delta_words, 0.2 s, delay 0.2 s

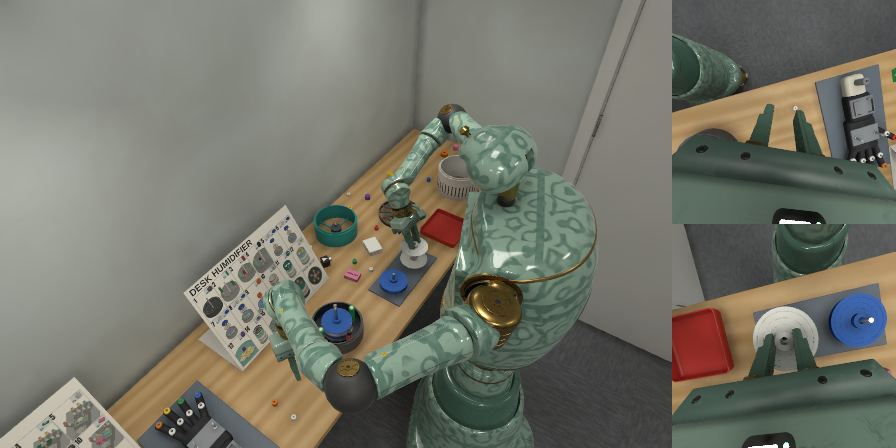R 194 1151 1088, 30 92 -24, -60 -1 -80, 25. L -135 1037 572, 14 94 -31, -91 -1 -42, 28. Base. Camera 1251, -4 69 72, 100 6 0

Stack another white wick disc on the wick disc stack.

R left 51 up 49 near 53 cw 9 close 25 L right 0 B500500500
